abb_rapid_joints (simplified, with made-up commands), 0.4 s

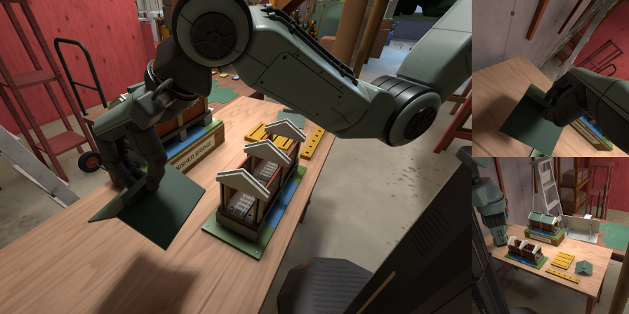R joints -113 32 89 -23 -90 34, -125 640 263, -1 1 -100, 29 96 1, 11, tips 19 39 148, 30 69 149, 8 70 149, -13 51 68. Torso joints 783. Base. Camera -385 478 508, 81 4 -59, 6 -100 2
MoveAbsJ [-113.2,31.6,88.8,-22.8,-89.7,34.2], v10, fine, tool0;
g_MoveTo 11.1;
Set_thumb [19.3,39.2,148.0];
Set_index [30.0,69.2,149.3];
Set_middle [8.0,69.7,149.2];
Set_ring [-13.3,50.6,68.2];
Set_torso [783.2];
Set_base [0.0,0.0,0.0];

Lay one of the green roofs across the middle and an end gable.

MoveAbsJ [-110.1,22.8,109.1,-23.5,-101.1,31.2], v300, fine, tool0;
g_MoveTo 0.0;
Set_thumb [20.6,53.1,143.7];
Set_index [28.9,62.2,146.7];
Set_middle [7.5,63.7,146.9];
Set_ring [-13.3,51.0,67.8];
Set_base [0.1,0.0,0.0];
